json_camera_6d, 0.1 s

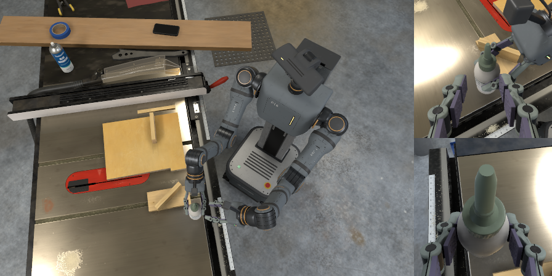R -50 296 1294, -2 95 31, -100 -2 0, 51. L 20 275 1183, -75 6 66, 29 -87 40, 40. Camera 1460, 0 -42 -91
{"right": {"position": [-0.050, 0.296, 1.294], "rotation": [-0.009, 0.310, -0.951, -1.000, -0.018, 0.004], "gripper": 0.051}, "left": {"position": [0.020, 0.275, 1.183], "rotation": [-0.602, -0.490, -0.630, 0.285, -0.869, 0.404], "gripper": 0.040}}

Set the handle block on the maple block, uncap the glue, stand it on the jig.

{"right": {"position": [-0.049, 0.295, 1.293], "rotation": [-0.008, 0.310, -0.951, -1.000, -0.017, 0.003], "gripper": 0.045}, "left": {"position": [0.004, 0.269, 1.183], "rotation": [-0.640, -0.507, -0.577, 0.327, -0.860, 0.393], "gripper": 0.040}}
